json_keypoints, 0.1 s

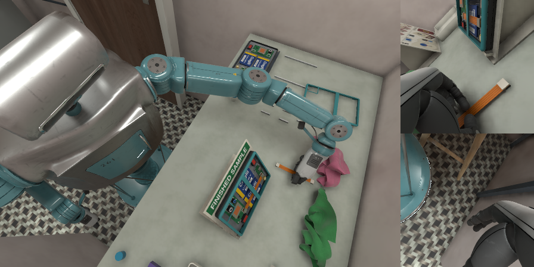R 92 -304 583, -58 -24 -78, 79 5 -61, 96, tips 15 -12 123, 21 106 124, 4 106 125. L 605 417 838, 2 -4 -100, -32 95 -5, 3, tips 18 -33 106, 18 -58 107, 6 -44 74. Base. Camera 506 53 1544, -33 29 -90, 68 73 -2
{"right": {"points": [162.0, -275.2, 676.1, 46.1, -306.3, 617.9, 138.1, -300.7, 547.5], "thumb": [15.0, -12.0, 123.1], "index": [21.2, 105.6, 124.3], "middle": [4.1, 106.3, 125.3]}, "left": {"points": [603.1, 421.9, 958.0, 601.5, 427.5, 837.6, 608.7, 406.0, 838.6], "thumb": [17.6, -33.2, 105.9], "index": [18.4, -57.8, 107.3], "middle": [6.1, -43.8, 73.6]}, "base": [0.0, 0.0, 0.000]}

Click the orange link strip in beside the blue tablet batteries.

{"right": {"points": [162.0, -275.1, 676.1, 46.2, -306.2, 618.0, 138.1, -300.7, 547.5]}, "left": {"points": [603.0, 421.9, 957.7, 601.9, 426.3, 837.4, 608.2, 407.3, 838.3], "thumb": [17.6, -36.2, 104.9], "index": [18.4, -54.8, 106.3], "middle": [6.1, -43.8, 71.0]}, "base": [-0.1, -0.1, 0.000]}
